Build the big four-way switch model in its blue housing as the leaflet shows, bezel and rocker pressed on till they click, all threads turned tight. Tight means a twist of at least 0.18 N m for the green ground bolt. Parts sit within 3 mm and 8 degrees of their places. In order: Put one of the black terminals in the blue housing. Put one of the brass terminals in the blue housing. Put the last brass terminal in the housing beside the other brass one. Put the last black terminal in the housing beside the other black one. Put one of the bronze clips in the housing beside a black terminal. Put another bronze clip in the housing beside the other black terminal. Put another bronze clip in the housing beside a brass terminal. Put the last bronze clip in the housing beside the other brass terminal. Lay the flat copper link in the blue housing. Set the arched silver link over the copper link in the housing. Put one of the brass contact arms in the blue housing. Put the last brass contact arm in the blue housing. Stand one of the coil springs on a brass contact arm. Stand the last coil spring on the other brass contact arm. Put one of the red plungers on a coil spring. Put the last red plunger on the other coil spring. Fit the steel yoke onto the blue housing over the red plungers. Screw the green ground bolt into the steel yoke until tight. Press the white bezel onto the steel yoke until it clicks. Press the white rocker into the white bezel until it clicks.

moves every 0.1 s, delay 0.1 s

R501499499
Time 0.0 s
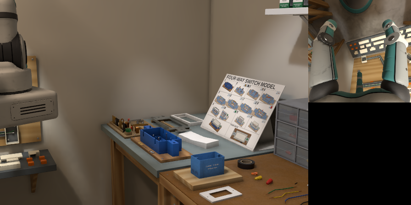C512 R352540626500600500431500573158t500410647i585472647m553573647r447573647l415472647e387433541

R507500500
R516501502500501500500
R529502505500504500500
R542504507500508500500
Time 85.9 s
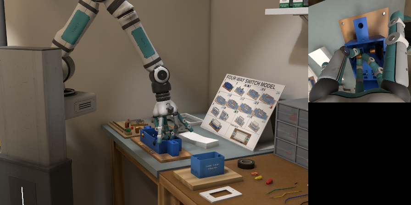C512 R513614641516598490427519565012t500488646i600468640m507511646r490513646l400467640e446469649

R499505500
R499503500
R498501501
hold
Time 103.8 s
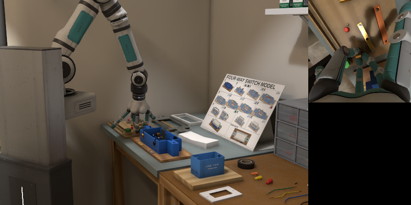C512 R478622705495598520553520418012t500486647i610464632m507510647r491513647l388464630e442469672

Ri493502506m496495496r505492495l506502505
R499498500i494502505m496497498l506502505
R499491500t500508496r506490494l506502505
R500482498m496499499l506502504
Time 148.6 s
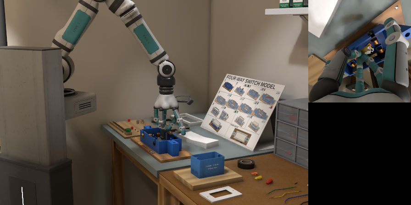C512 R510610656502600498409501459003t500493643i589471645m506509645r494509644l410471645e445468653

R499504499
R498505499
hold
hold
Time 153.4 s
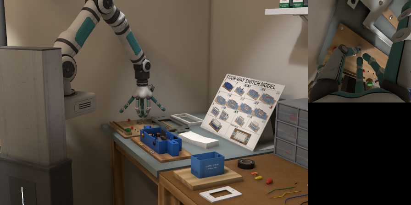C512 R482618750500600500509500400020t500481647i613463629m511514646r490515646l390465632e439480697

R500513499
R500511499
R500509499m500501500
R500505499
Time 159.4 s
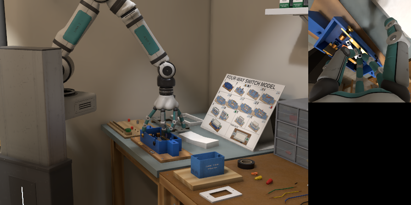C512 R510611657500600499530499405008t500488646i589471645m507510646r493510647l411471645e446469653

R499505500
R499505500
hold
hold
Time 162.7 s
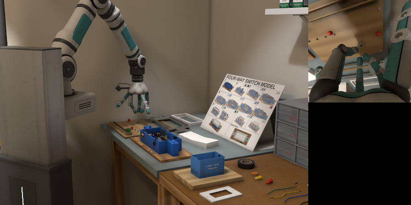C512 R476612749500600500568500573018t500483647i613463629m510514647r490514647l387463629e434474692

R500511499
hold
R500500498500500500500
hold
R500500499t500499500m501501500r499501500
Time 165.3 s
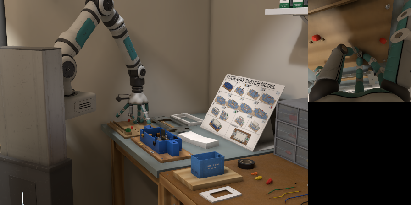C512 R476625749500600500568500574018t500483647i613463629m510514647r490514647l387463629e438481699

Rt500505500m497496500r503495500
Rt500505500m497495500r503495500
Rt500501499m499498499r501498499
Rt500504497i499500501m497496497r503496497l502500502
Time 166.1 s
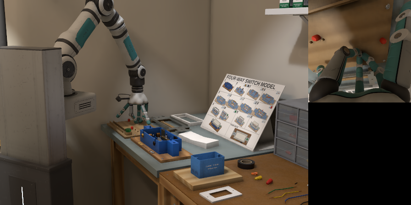C512 R476625749500600500568500574007t500487647i610464632m508509647r493509647l391465633e438481699

Rt500508496i494502505l506502505
R500494498i494502505m494494496l506502505
R500485498
R501473495500499500500
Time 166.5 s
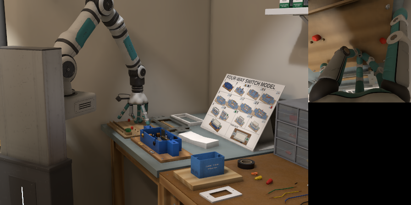C512 R476624749500600500568500574007t500488646i602467638m508510646r494509647l398467638e438481699

R502461488500496500500
R505464474500492500500
R508478459500488500500
R510491450500484501500
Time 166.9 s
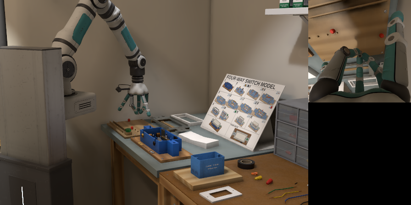C512 R478609741500600500561500579007t500488646i600468640m508510647r494509647l400468640e433471686

R511496447500483501500
R511498446500483500500
R511498446499482499500
R511498446499482500500
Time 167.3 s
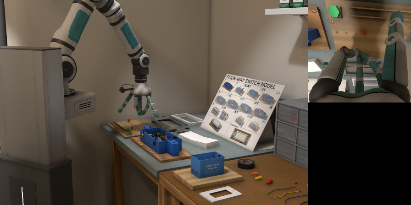C512 R482608721500600501542499591007t500488646i600468640m508510647r494509647l400468640e433467678

R510498447499483500500
R511498447499483500500
R511498446499482500500
R510498446500482499500
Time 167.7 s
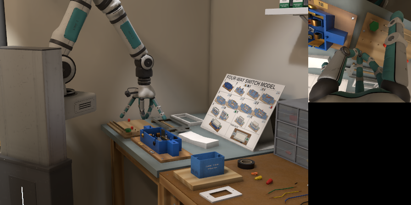C512 R487607698499600500517500599007t500488646i600468640m508510647r494509647l400468640e432464668

R510498446500483499500
R511498447499483500500
R511499447499482500500
R511499447499484500500
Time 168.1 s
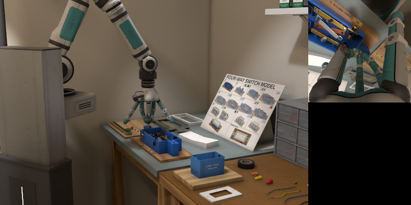C512 R491606675499600501491499600007t500488646i600468640m508510647r494509647l400468640e432463659

R510498448499487499500
R508502458499491499500m493495495
R505509474
R503511489499499500500
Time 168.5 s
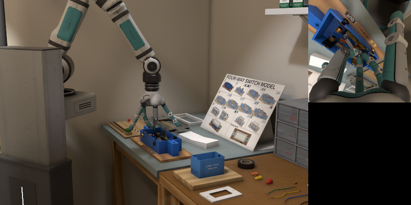C512 R495606654500600501471499596007t500488646i600468640m508510647r494509647l400468640e434463651

R502505497
R500501499499500500500
hold
hold
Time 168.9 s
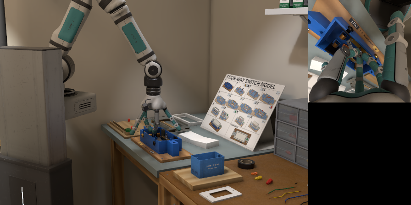C512 R496609651500600500470500595007t500488646i600468640m507510646r494509647l400468640e437464650

hold
hold
R499499501m494495496r505493495
hold
hold
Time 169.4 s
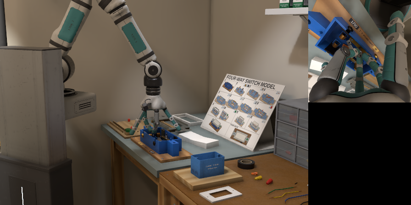C512 R496609651500600500470500595007t500488646i600468640m507510646r493509647l400468640e437464650

R500500500
hold
hold
R500501500501500499500
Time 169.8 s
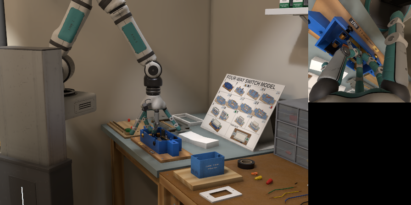C512 R496610651500600500470500595007t500488646i600468640m507510646r493509647l400468640e437464651

R500503499502500498500
R499504499501499498500
R499504500
R499504500
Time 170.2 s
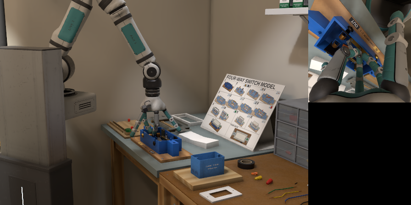C512 R496611651502600502469499595007t500488646i600468640m507510646r493509647l400468640e438464650

R500505500
R500505500m495495497r506494495
R499505500
hold
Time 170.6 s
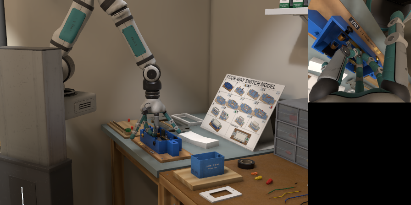C512 R496613651502600502469499595007t500488646i600468640m507510647r494509647l400468640e439465650

hold
hold
R500500499t500504498m497497498r503496498
Rt500501500m500499500r500499500
R500500500t500499500m500501500r500501500
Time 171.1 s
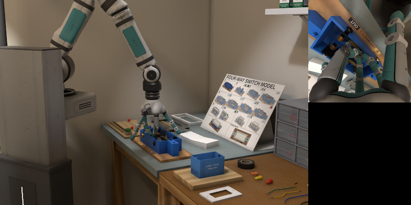C512 R496614651502600502469499595009t500488647i600468640m508510647r493510647l400468640e440466650

R499500500m501501500
Rt500499499r500501499
R499498500t500499499m501501499r499501499
R499491500t500496500m503504500r498503500
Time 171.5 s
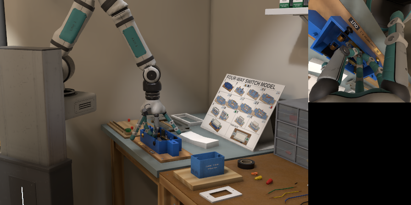C512 R496614651502600502469499595011t500486646i600468640m508511647r492511647l400468640e440466650

R498483504m504504500r498503500
R492483518500496500500t500498500i504499497m502503500r498503500l496499497
R486488535500490500500i506498495m500501500l493498495
R483494545500483500500i509497492l490497492
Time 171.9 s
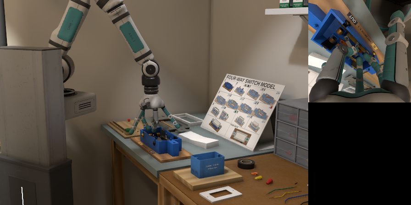C512 R494608656502600501465499594018t500483646i601467639m511515646r490513647l399467639e435463651

R482498548500476500500i508497494l491497492
R482500548499473501500i508497493
R482501548499473501500
R481501548500473500500l496499496
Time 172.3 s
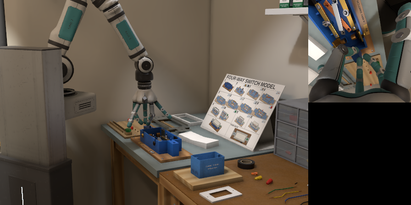C512 R487607677501600500435501576018t500483646i610464631m510515646r490514647l391465633e430462658

R481501548501472500500l496499496
R482501549501472501500t500499500i501500499
R482501549500472501500
R482501549500472501500
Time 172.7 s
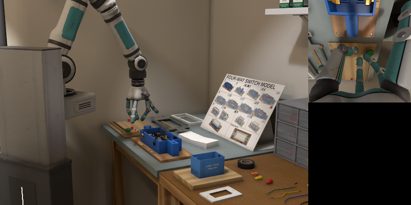C512 R479608698501600500410501544019t500483646i612464630m510515646r490514647l391465633e428462666

R482502547500473501500
R483506544501476501500
R486511538501481501500
R492516522501489500500
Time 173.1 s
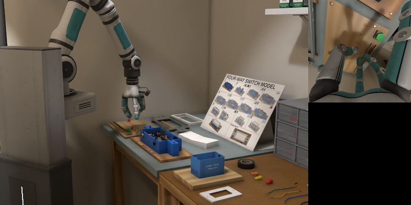C512 R471610718500600499400500508019t500482646i612464629m510515646r490514647l391465633e428464675

R498518507501495500500
R500512499
hold
hold
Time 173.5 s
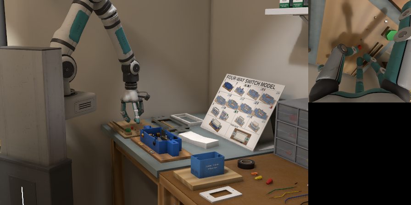C512 R470616722500600499400500501019t500482646i612464629m510515646r490514647l391465633e431468682

hold
hold
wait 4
R501506498t500497500m502502500r498503500
R501512498
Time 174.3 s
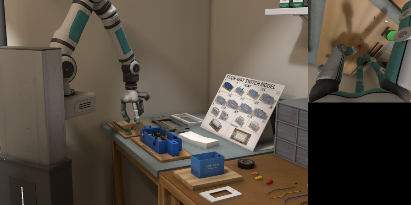C512 R470616722500600500400500501019t500482646i612464629m510515646r490514647l391465633e431468682

R500515498m502502500
R500514499
R500512499
R499509499
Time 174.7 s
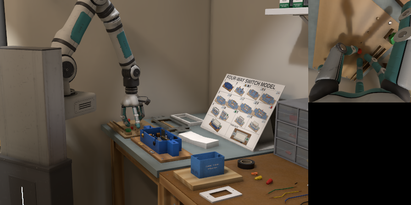C512 R470622722500600500400500501025t500479646i612464629m512517646r488517646l391465633e435471685

R499505499
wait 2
Rt500501500m499499500r501499500l496498496
Rt500504500m497496500r503496500
hold
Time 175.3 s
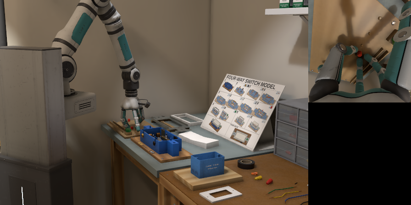C512 R470625722500600500400500501025t500479646i612464629m512517646r488517647l391465633e436472687

Rt500504500m497496500r503496500
Rt500504500m497496500r503495500
Rt500504500m497496500r503496500
Rt500504501m497496500r503495500
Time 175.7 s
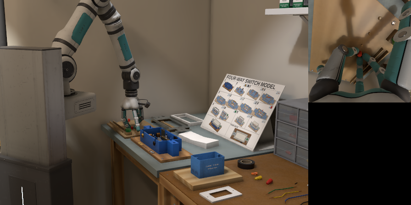C512 R470625722500600500400500501015t500484646i612464629m509512647r491513647l390464632e436472687

Rt500504501m497495500r503495500
Rt500501499m499498499r502498499
Rt500505496i497501503m497496496r503496496l500500499
Rt500507495i494502505m496495495r504495495l504501503
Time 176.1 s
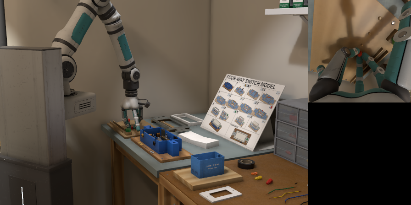C512 R470625722500600500400500501009t500486648i612464629m508510648r493510648l390464632e436472687

Rt500507496m496496496l506502505
R500498498t500507496i494502505m495495497r504495497l505502504
R500489498i494502505l503501502
R500479498500501500500i494502505l502501501
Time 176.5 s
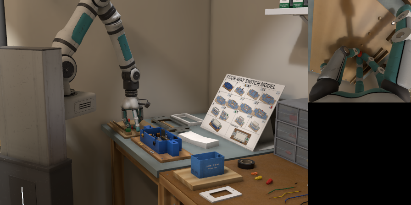C512 R470625722500600500400500501008t500487646i607465634m507509646r493509646l398467638e436472687

R502467492500505500500i494502504m496495497
R506460484500510500500t500507497i494502504
R511469469500518500500i493502504r504494497l497499498
R516485456500524500500i493502504
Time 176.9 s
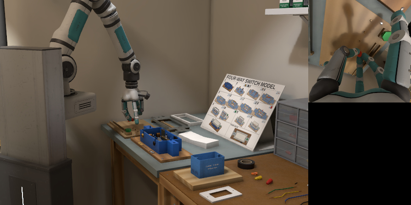C512 R472610717501600500401501512008t500487646i599468640m507510647r493510647l404469643e428464674

R519495450500526501500i493502504
R519497449500527500500
R519498449499527500500i496501502
R518499449499527500500
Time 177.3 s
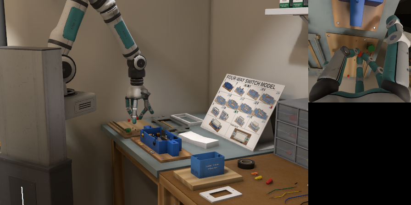C512 R479607699500600501411500545008t500487647i592470644m507510647r493509647l403469642e428462667

R518499448499527500500
R519498448499527500500
R519498449499527500500
R519499449499527499500
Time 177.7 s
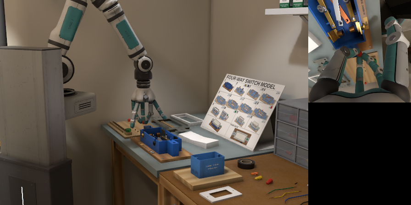C512 R487607677500600501436499576008t500487647i590471645m507510647r493509647l403468642e430462659

R519499449499524499500
R517500453499520500500
R512506467499512500500
R506512483
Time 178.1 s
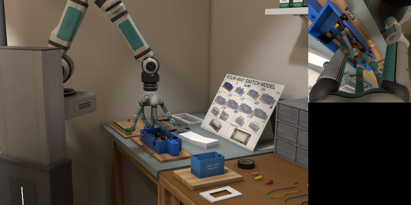C512 R495607654500600501469499595008t500487647i590471645m507510647r493509647l403468642e435463651

R503509494
hold
hold
hold
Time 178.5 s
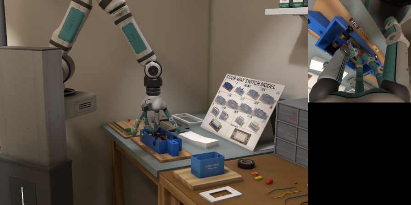C512 R496610651500600500470500595008t500487647i590471645m507510647r493509647l403468642e437464650

hold
hold
R499500500
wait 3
R499501500500501498500
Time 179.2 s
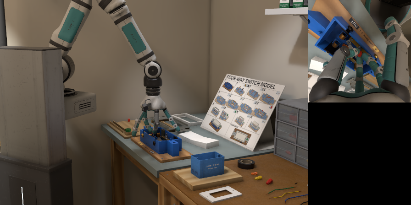C512 R496610651500600500470500595008t500487647i590471645m507510647r493509647l403468642e437464651

R499502501499501496500
R499503501499500496500
R499504500
R499505499
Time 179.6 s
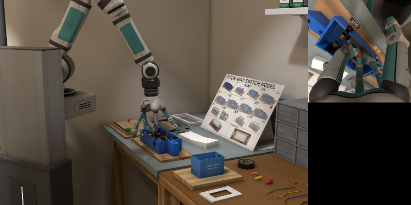C512 R496611652505600499470502595008t500487647i590471645m507510647r493509647l403468642e436464651

R500505499
R499503500
hold
hold
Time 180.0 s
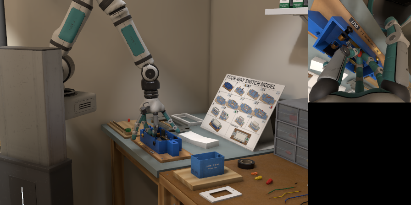C512 R496613651505600499470502595008t500487647i590471645m507510647r493509647l403468642e438465651

hold
R500500500t500504498m498498499r502497498l499500499
Rt500499500m500499500r500499500l499500500
Rm500501500r500501500
Rt500499500m500501500r499501500l499499499
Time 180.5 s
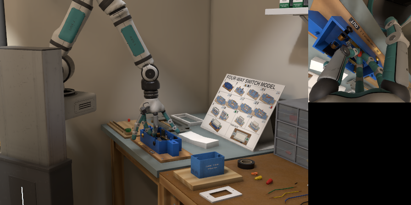C512 R496613651505600499470502595009t500487647i590471645m508510647r493510647l404469643e438465651

Rm501501499
R500498499t500499499i501500499m501501499r499502499l499500500
R499491500t500496500m503503500r498504500
R498483504t500496500m502503500l499500500
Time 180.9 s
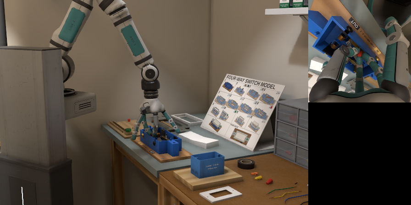C512 R496613651505600499470502595012t500485647i590471645m508511647r492511647l402468641e438465651

R494483519t500498500i509497495r498503500l495498496
R489488536501500501500i512496493l494498496
R486495546502501502500i517495489l490496492
R486499549504501502500i514496490l489497491
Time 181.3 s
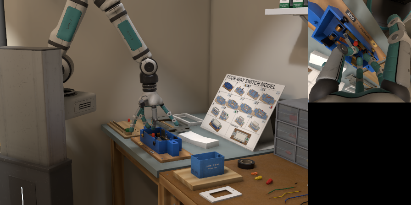C512 R494607659504600499470502595019t500482647i597468641m510514647r490514647l399467639e431462653

R485501550504501503500i510497492l493498494
R485501550504502503500i506498495l494498495
R485501550505502503500
R485501549505502502500
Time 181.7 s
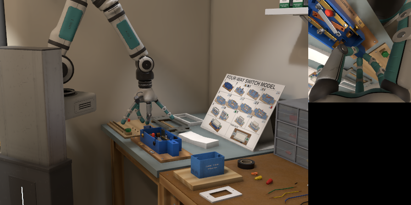C512 R487607681501600503472497596019t500482647i611464631m510514647r490514647l390464632e430462660

R486501549505501502500
R486501550505501503500l499500499
R486501550505502503500
R485501550504502503500
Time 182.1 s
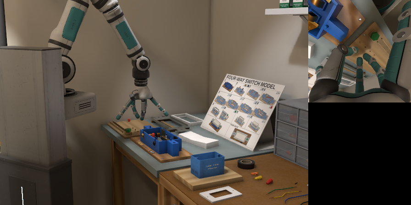C512 R480607706497599510475490596019t500482647i613464629m510514647r490515647l388464630e430463669

R486500550504501503500
R486501549505501503500
R486501549505502503500
R486501549505502503500
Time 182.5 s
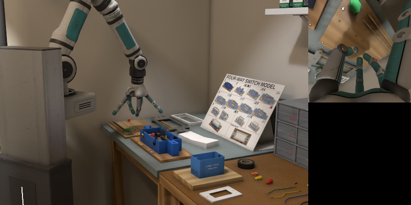C512 R475608725494599514477485596019t500482647i613464629m510514647r490515647l387464629e431465675

R486501549504502503500
R486501549504501503500
R487505546504501502500
R488510539503501502500
